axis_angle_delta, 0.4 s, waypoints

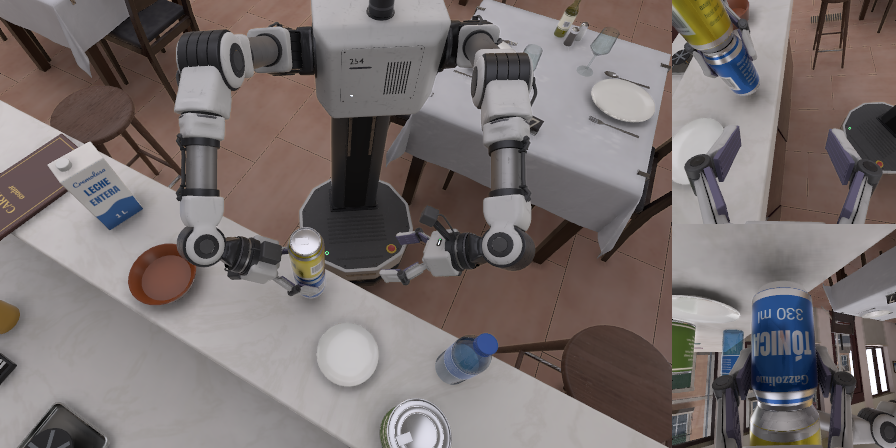R 666 -205 97, 6 81 -58, -100 7 0, 60. L 649 -44 110, -27 -74 -62, -86 48 -20, 87. Camera 964 -186 818, -49 5 -87, 8 100 1

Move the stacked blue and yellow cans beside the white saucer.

right position: 0.5 0.8 0.2; rotation: 0.22 -0.39 -0.90 0.8; gripper: 5.1
left position: 2.0 -6.0 -3.6; rotation: -0.49 0.55 0.67 18.2
